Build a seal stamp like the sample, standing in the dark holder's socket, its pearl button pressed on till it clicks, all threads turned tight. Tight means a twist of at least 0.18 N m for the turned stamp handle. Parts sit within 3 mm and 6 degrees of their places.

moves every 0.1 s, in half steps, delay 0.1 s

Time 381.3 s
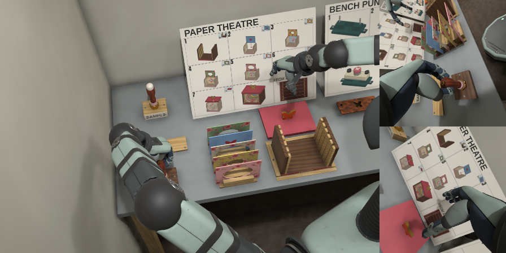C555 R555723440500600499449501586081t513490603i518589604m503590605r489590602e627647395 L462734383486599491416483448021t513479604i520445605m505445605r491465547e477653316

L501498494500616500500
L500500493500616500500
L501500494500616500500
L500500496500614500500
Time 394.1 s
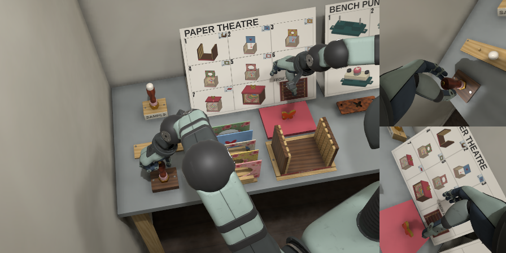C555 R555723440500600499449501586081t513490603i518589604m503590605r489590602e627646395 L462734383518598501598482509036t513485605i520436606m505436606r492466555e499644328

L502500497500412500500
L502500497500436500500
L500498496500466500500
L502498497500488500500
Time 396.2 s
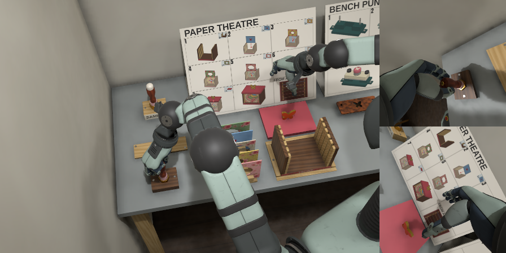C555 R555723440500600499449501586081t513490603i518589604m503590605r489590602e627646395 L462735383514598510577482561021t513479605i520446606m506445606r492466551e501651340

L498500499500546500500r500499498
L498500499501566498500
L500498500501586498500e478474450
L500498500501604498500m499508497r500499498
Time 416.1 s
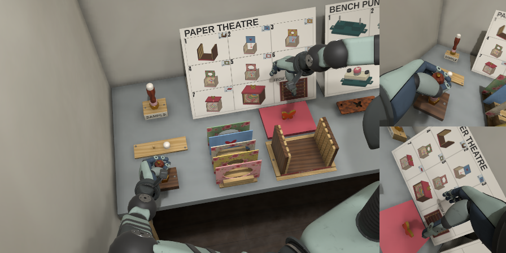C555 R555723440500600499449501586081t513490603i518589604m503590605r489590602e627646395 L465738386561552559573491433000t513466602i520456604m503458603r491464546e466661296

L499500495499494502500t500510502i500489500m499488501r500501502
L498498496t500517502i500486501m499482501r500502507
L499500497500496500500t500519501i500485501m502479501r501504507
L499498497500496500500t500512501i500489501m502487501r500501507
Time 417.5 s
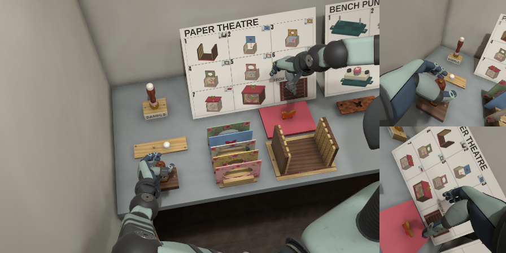C555 R555723440500600499449501586081t513490603i518589604m503590605r489590602e627646395 L464734385557554562577491437038t512486604i520436605m505435605r492466555e469657294

L479506560462536545500
L485534579455546562500
L497548589455550571500
L516552585461548577500
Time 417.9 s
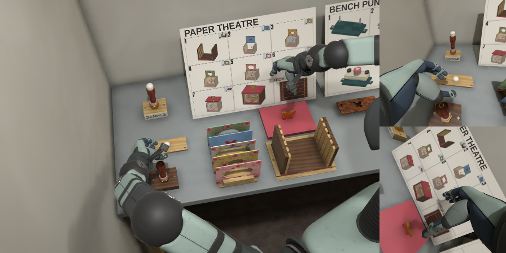C555 R555723440500600499449501586081t513490603i518589604m503590605r489590602e627646395 L460735396547582533562495422038t512486604i520436605m505435605r492466555e478650313

L529550574470542573500
L527538553481530554500
L515526530491518532500
L504512509
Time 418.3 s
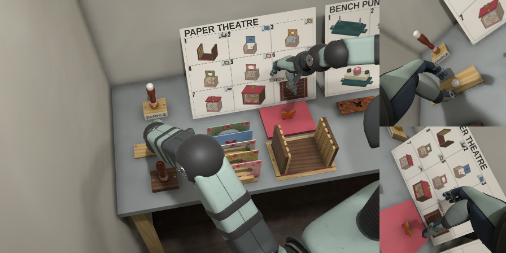C555 R556723440500600499449501586081t513490603i518589604m503590605r489590602e627646395 L463746411506600501537499407038t512486604i520436605m505435605r492466555e496654339

L500504500
L499498497500500500500
hold
hold
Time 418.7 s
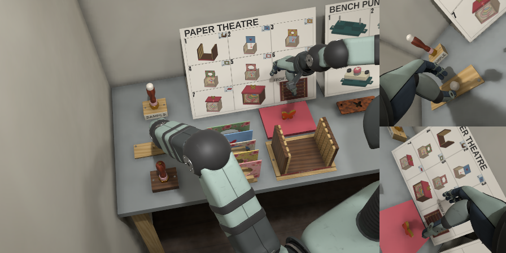C555 R555723440500600499449501586081t513490603i518589604m503590605r489590602e627646395 L463747413501600500534500406038t512486604i520436605m505435605r492466555e498655342

L499508497t500499500i500502500m500502500
L497520498t500495500i500505500m500505500
L497526498i500505500m500505500
L498526499t500496500i500505500m500505500
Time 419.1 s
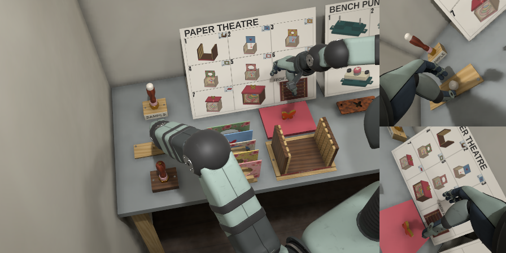C555 R555723440500600499449501586081t513490603i518589604m503590605r489590602e627646395 L463749413501600500534500406035t512485604i520438605m505437605r492466555e498656342

L501520498t500496500i500506500m500505500
L501514498i500506500m500505500
L501506498t500497500i500506500m500505500
Lt500496500i500506500m500505500
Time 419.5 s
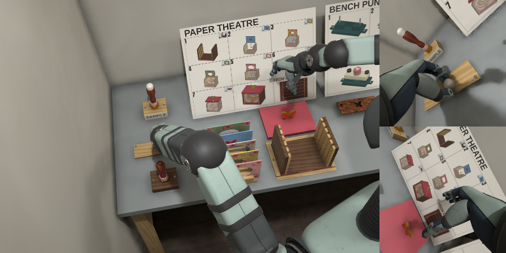C555 R555723440500600499449501586081t513490603i518589604m503590605r489590602e627646395 L463754413501600500534500406023t512480604i520445606m505444605r492466555e497659344

Li500506500m500505500
Lt500501500i500501500m500505500
hold
Lt501493499i499504499m500502499
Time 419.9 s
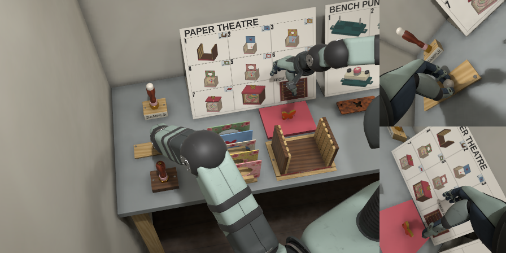C555 R555723440500600499449501586081t513490603i518589604m503590605r489590602e627646395 L463754413500600500534500406018t512479605i521449606m505449606r492466555e496659344

Lt501486497i499507498m500503498r500500498
Lt501489498i499506498m500501498
L501498498t501489497i499506498m500504498r500500497
L500490496
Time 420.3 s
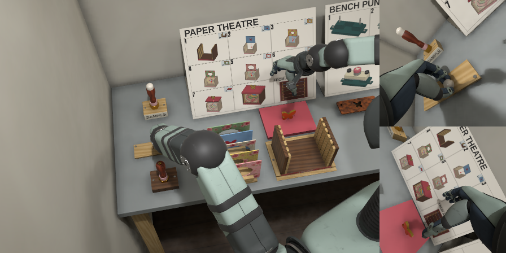C555 R555723440500600499449501586081t513490603i518589604m503590605r489590602e627646395 L463755413501600500534500406016t512478604i521450606m505449605r492466554e496659344

L500478488i498507498r500500498
L499458469r500500498
L500438452
L499424437r500500498
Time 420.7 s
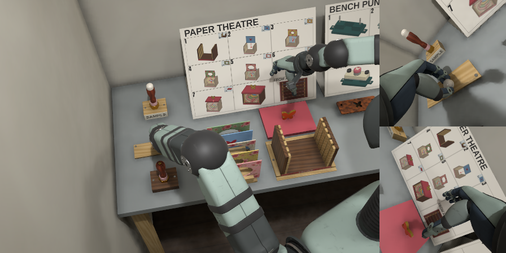C555 R555723440500600499449501586081t513490603i518589604m503590605r489590602e627646395 L462749409500600500534500406016t512478604i520450606m506449605r492466551e498652338

L499420430
L497420429t502488497r500499498
L497422429t502487497i499508497m499505498
L498440432t502486497i499509497
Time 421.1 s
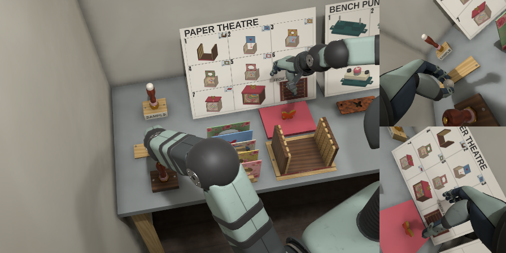C555 R555723440500600499449501586081t513490603i518589604m503590605r489590602e627646395 L462734396500600500534500406016t512478604i520450606m506449605r492466549e501642327

L498462439r500499499
L499488458t502486496
L500506477
L501510491
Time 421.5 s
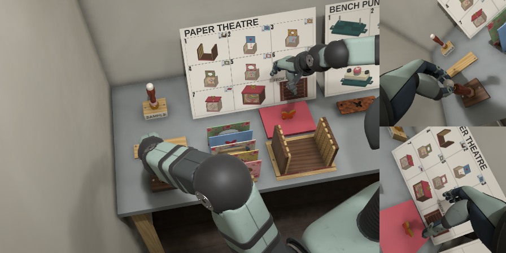C555 R555723440500600499449501586081t513490603i518589604m503590605r489590602e627646395 L462725384501600500534500406015t512477604i521451606m505450605r492465548e504635316

hold
hold
hold
L502504497
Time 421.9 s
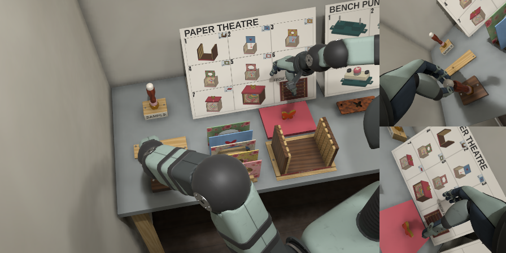C555 R555723440500600499449501586081t513490603i518589604m503590605r489590602e627646395 L462727383501600500534500406014t512477604i521450606m505449605r492465548e503636316

L503508499
L503510499
L501508498
L501508498
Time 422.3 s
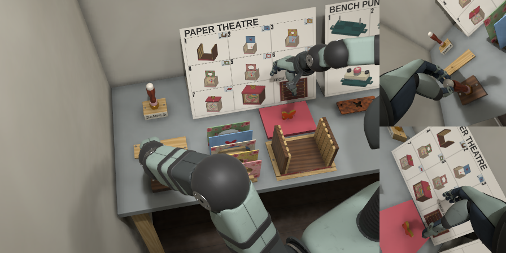C555 R555723440500600499449501586081t513490603i518589604m503590605r489590602e627646395 L462728383501600500534500406014t512477604i521450606m505449605r492465548e503636317

L501506498
L501504498
hold
hold
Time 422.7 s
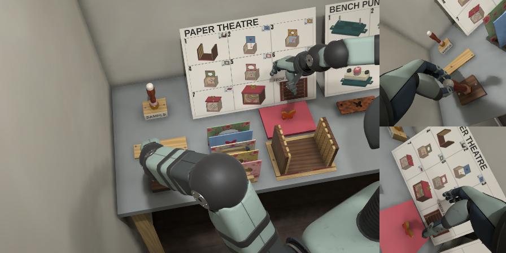C555 R555723440500600499449501586081t513490603i518589604m503590605r489590602e627646395 L462730383501600500534500406014t512477604i521450606m505449605r492465547e502636317

L501504498
L501508498
L501510498i497509497r500499499
L501510498
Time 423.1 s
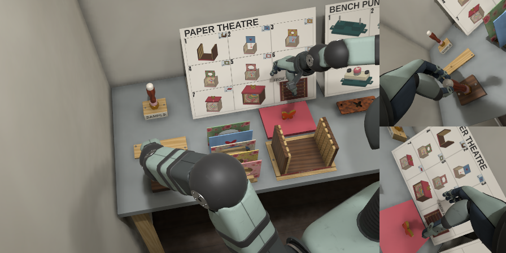C555 R555723440500600499449501586081t513490603i518589604m503590605r489590602e627646395 L462730383501600500534500406014t512477604i521451606m505450605r492464547e502637318

hold
L500508496
hold
hold
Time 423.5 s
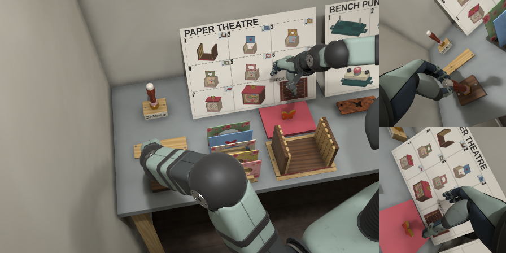C555 R555723440500600499449501586081t513490603i518589604m503590605r489590602e627646395 L462731383500600500534500406014t512477604i520451606m505450604r492464547e502637318

L500510496
L500512496
hold
L500514496
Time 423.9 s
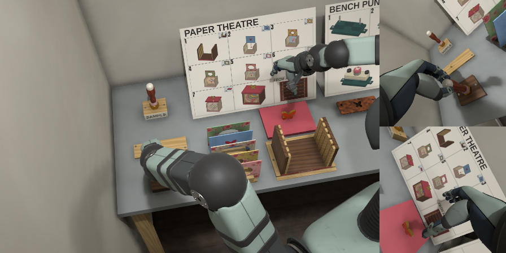C555 R555723440500600499449501586081t513490603i518589604m503590605r489590602e627646395 L462731383500600501534501406014t512477604i520451606m505450604r492464547e502637318

hold
hold
Lm501503500
hold
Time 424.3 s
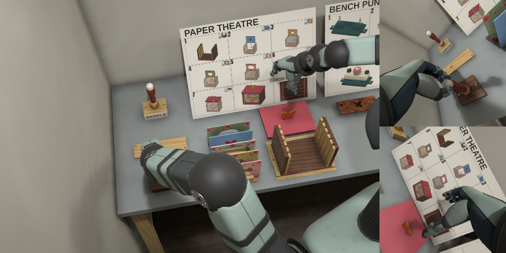C555 R555723440500600499449501586081t513490603i518589604m503590605r489590602e627646395 L462731383500600501534501406014t512477604i520451606m505451604r492464547e502637318

Lt501489497i499506497m500502500
Lt500496499i500502499m500501500
L503510495t499500500i499500500m499500500
Lt500501500i500499500m500499500
L500508496m500498501
L500500496500500500500t500501500i500499500
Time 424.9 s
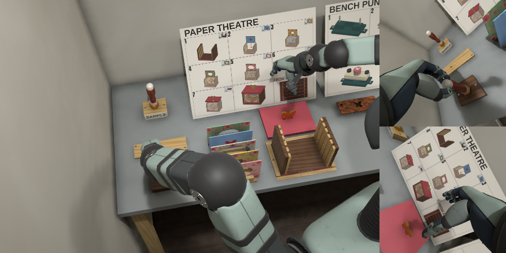C555 R555723440500600499449501586081t513490603i518589604m503590605r489590602e627646395 L462731383500600501534500406016t512479604i520450605m505451602r492464547e502637318

L500492496t500502500i500497500m500495502
L502486497501500503500t500506500i500491500m500489502r500501502
L501482498t501509500i500484499m500483501r500502505
L503482499t501511500i499485500m500486501r500502506
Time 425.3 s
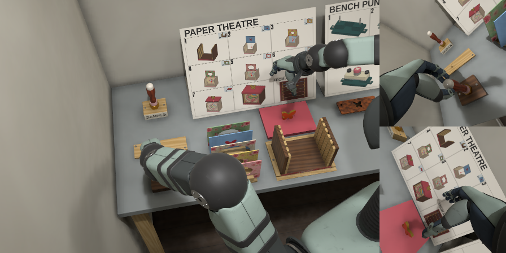C555 R555723440500600499449501586081t513490603i518589604m503590605r489590602e627646395 L462730383499600501534501406027t512483604i520444605m505443604r492464548e503636317

L501478498t500510500i500488500m500489500r500502505
L502466497t500506500r500501504
L502452492t500502500
L504444489t500499500i500499500
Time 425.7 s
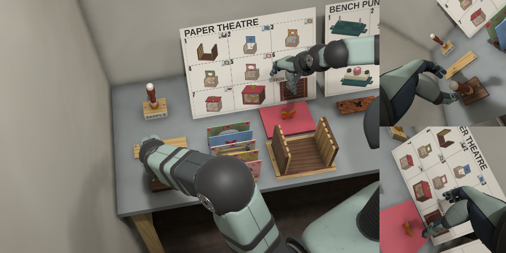C555 R555723440500600499449501586081t513490603i518589604m503590605r489590602e627646395 L462724383499600501534501406051t512493604i520430605m505430605r492467554e505635315

L507444483
L506454485r500500501
L504468489
L501484494
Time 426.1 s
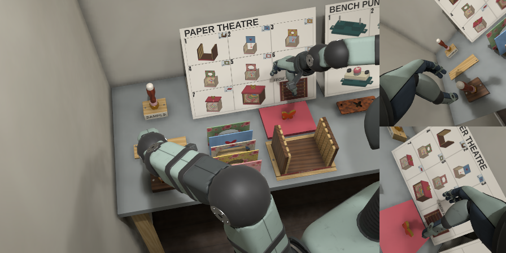C555 R555723440500600499449501586081t513490603i518589604m503590605r489590602e627646395 L463713380499600501534501406050t512492604i520429605m505430605r492467555e510631309

hold
hold
hold
hold
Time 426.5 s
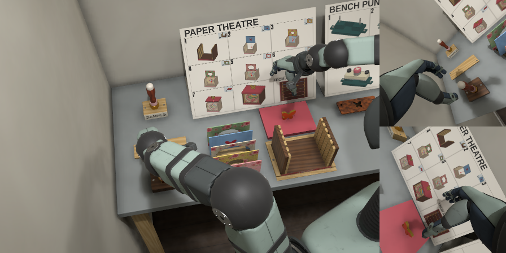C555 R555723440500600499449501586081t513490603i518589604m503590605r489590602e627646395 L463712380499600501534501406050t512492604i520429605m505430605r492467556e511631307

hold
hold
hold
hold
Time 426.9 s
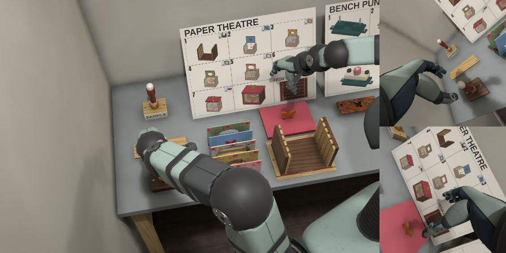C555 R555723440500600499449501586081t513490603i518589604m503590605r489590602e627646395 L463712380499600501534501406050t512492604i520429605m505430605r492467556e511631307

hold
hold
hold
hold
hold
hold
hold
L502498497
done
